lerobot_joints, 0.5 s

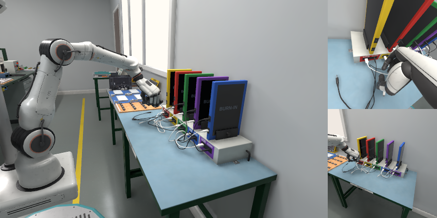R joints -27 17 88 -51 72 71, 669 216 104, 6 21 -98, 67 -74 -11, 6, tips 24 47 155, 25 87 157, 9 61 106, -14 57 94, -30 55 85. Torso joints 272. Base. Camera 187 -812 452, 47 83 -30, 88 -48 2
{"j1.pos": -26.8, "j2.pos": 16.8, "j3.pos": 88.2, "j4.pos": -51.0, "j5.pos": 71.8, "j6.pos": 70.9, "grip.pos": 5, "thumb_x.pos": 24.0, "thumb_y.pos": 46.9, "thumb_z.pos": 154.7, "index_x.pos": 25.3, "index_y.pos": 87.4, "index_z.pos": 156.7, "middle_x.pos": 8.8, "middle_y.pos": 61.3, "middle_z.pos": 105.7, "ring_x.pos": -13.8, "ring_y.pos": 56.8, "ring_z.pos": 94.2, "little_x.pos": -29.9, "little_y.pos": 55.5, "little_z.pos": 84.8, "t1.pos": 271.9, "forward.pos": 0.0, "left.pos": 0.0, "turn_left.pos": 0.0}

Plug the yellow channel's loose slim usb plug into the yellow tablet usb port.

{"j1.pos": -23.4, "j2.pos": 12.2, "j3.pos": 94.5, "j4.pos": -40.0, "j5.pos": 60.0, "j6.pos": 49.4, "grip.pos": 5, "thumb_x.pos": 24.0, "thumb_y.pos": 47.0, "thumb_z.pos": 154.7, "index_x.pos": 25.1, "index_y.pos": 86.6, "index_z.pos": 157.4, "middle_x.pos": 8.4, "middle_y.pos": 61.6, "middle_z.pos": 105.1, "ring_x.pos": -13.8, "ring_y.pos": 57.0, "ring_z.pos": 94.3, "little_x.pos": -30.1, "little_y.pos": 55.9, "little_z.pos": 84.3, "t1.pos": 271.9, "forward.pos": 0.0, "left.pos": 0.0, "turn_left.pos": 0.0}
